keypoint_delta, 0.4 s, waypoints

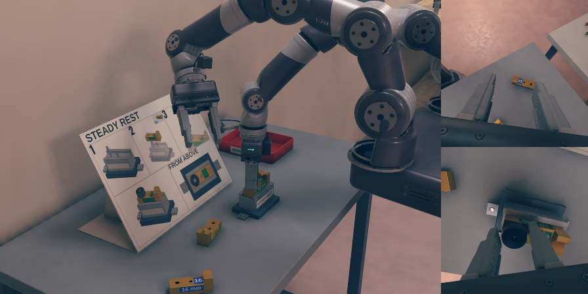R 79 666 1299, 0 100 0, 14 0 99, 40. L -37 462 1091, 20 70 -69, -96 1 -27, 52. Base. Camera 756, 0 40 91, 100 0 0

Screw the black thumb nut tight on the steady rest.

R501500499492500548506500455 L500500500 B500500500
